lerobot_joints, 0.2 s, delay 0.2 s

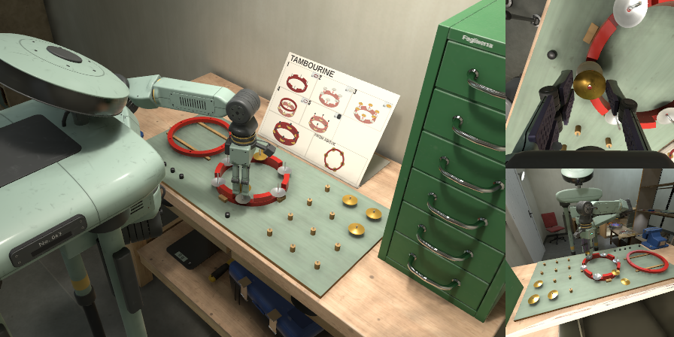R joints -66 112 66 129 58 94 -9, 548 -37 91, 0 0 -100, 86 51 0, 42. Torso joints 590. Base. Camera -160 -754 929, 57 55 -62, 70 -71 1
{"j1.pos": -65.6, "j2.pos": 111.8, "j3.pos": 65.8, "j4.pos": 128.9, "j5.pos": 58.2, "j6.pos": 93.6, "j7.pos": -9.4, "grip.pos": 35, "t1.pos": 590.0, "forward.pos": 0.0, "left.pos": 0.0, "turn_left.pos": 0.0}

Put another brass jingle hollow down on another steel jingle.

{"j1.pos": -65.8, "j2.pos": 111.3, "j3.pos": 66.7, "j4.pos": 129.9, "j5.pos": 59.2, "j6.pos": 92.9, "j7.pos": -9.5, "grip.pos": 33, "t1.pos": 590.0, "forward.pos": 0.0, "left.pos": 0.0, "turn_left.pos": 0.0}
